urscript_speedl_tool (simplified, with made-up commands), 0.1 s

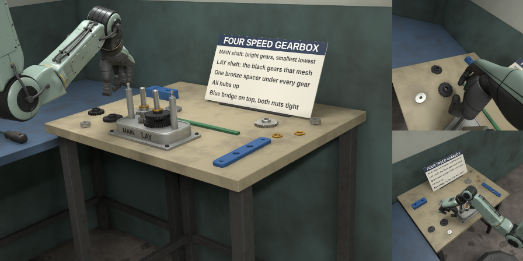R -269 403 1576, -12 99 2, 22 1 97, 16, tips 22 31 129, 23 81 130, 8 53 89, -13 48 79. Base. Camera 494, -2 32 95, 100 6 0

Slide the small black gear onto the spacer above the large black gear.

speedl(in_tool([0.020, 0.064, 0.116, 0.00, 0.00, 0.00]), a=5)
rq_move(219)
set_thumb([0.000, 0.000, 0.000])
set_index([0.000, 0.000, 0.000])
set_middle([0.000, 0.000, 0.000])
set_ring([0.000, 0.000, 0.000])
set_base([0.000, 0.000, 0.00])
